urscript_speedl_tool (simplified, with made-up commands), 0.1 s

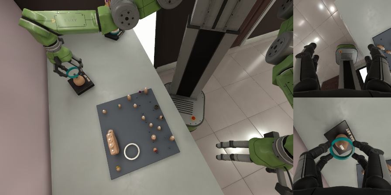R -382 528 446, 0 100 1, 98 0 19, 51, tips 19 -33 146, 18 34 146, -18 33 146, -18 -33 146. L 306 471 40, 0 100 0, -97 0 24, 126, tips 18 74 147, 18 -74 147, -18 -74 147, -18 74 147. Base. Camera 638, -1 87 48, 100 1 0

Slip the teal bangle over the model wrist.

right: speedl(in_tool([-0.004, -0.009, 0.030, 0.00, 0.00, 0.00]), a=5)
right: rq_move(182)
right: set_thumb([0.000, 0.000, 0.000])
right: set_index([0.010, 0.000, 0.000])
right: set_middle([0.000, 0.000, 0.000])
right: set_ring([0.000, 0.000, 0.000])
left: speedl(in_tool([0.000, 0.000, 0.000, 0.00, 0.00, 0.00]), a=5)
left: rq_move(0)
left: set_thumb([0.000, 0.000, 0.000])
left: set_index([0.000, 0.000, 0.000])
left: set_middle([0.000, 0.000, 0.000])
left: set_ring([0.000, 0.000, 0.000])
set_base([0.000, 0.000, 0.00])
